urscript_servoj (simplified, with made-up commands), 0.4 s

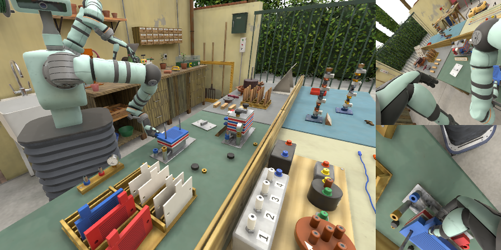R joints 86 22 -121 107 -158 116 143, 360 -206 85, 43 -90 -9, 3 11 -99, 9, tips 11 27 106, 17 48 107, 3 49 107. L joints 145 38 -86 120 -104 96 -97, 283 -46 452, -1 1 -100, -100 -3 1, 81, tips 13 10 103, 18 -89 104, 3 -90 105. Torso joints 320. Base. Camera 106 -1010 537, 43 79 -44, 87 -49 -3
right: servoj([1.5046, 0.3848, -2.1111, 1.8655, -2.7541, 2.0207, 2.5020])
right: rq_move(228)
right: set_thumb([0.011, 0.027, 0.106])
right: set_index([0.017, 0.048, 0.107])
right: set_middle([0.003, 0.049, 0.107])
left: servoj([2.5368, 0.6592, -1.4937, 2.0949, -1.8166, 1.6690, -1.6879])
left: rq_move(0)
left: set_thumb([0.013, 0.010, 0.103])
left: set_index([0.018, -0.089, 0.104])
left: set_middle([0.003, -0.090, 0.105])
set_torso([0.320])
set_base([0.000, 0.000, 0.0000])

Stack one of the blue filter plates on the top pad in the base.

right: servoj([1.5053, 0.3458, -2.0998, 1.8541, -2.7431, 2.0437, 2.5060])
right: rq_move(208)
right: set_thumb([0.011, 0.025, 0.105])
right: set_index([0.016, 0.055, 0.106])
right: set_middle([0.003, 0.056, 0.107])
set_base([0.000, 0.000, 0.0001])
